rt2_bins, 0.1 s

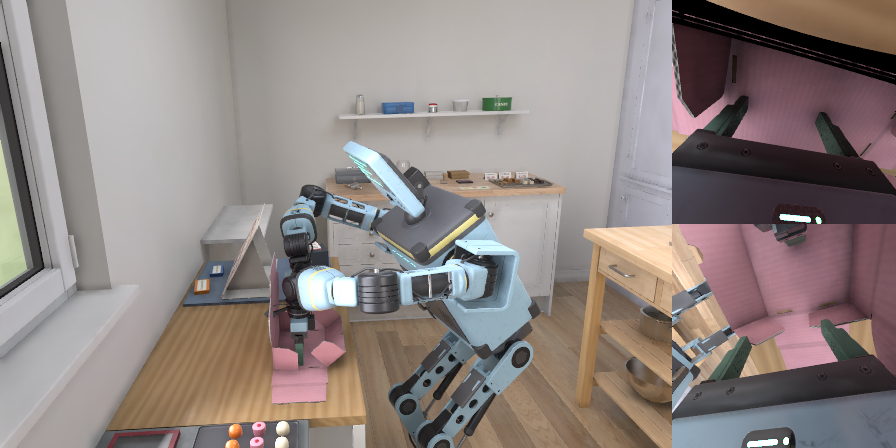R 463 -86 890, -15 4 -99, 95 -26 -15, 98. L 534 59 815, 2 0 -100, -26 -97 0, 94. Base. Camera 821 1338 1567, -29 -92 -27, -95 31 -3

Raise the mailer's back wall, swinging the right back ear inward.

0 130 127 127 129 130 128 45 128 128 128 128 128 128 33 128 128 128
